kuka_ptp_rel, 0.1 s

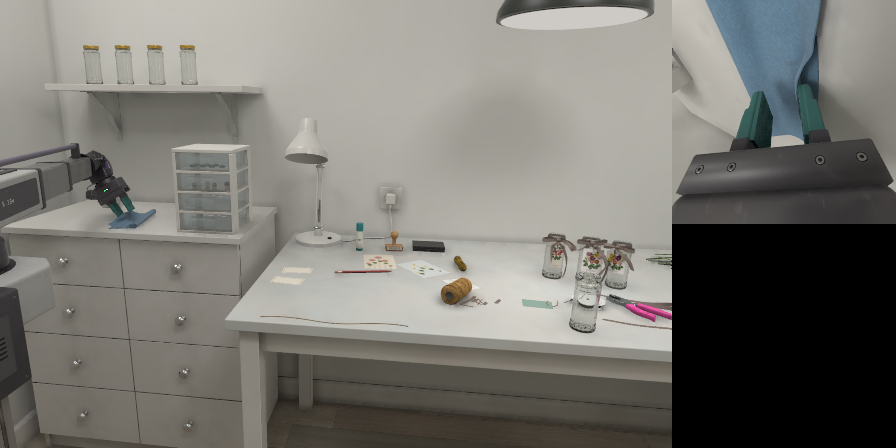R joints -17 169 169 -29 -92 4, 775 127 37, 10 -48 -87, -18 85 -49, 30. Torso joints 576. Base. Camera -678 -802 397, 96 14 -25, 14 -99 1

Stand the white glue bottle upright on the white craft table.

PTP_REL {A1 -1.09, A2 0.4, A3 0.4, A4 -1.95, A5 -0.17, A6 0.84}
